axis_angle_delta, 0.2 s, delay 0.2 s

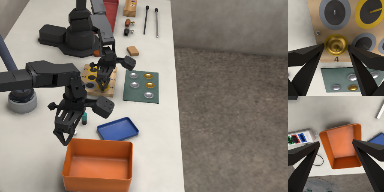R 283 -257 177, -2 -6 -100, -4 100 -6, 66. L 262 175 32, -1 0 -100, -7 100 0, 48. Camera 553 -926 913, -9 77 -63, 98 19 10

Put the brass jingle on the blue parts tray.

right position: 0.0 0.0 0.0; rotation: -0.10 -0.17 0.98 0.1
left position: 0.0 0.1 0.0; rotation: 0.94 0.31 0.13 0.2; gripper: 3.5
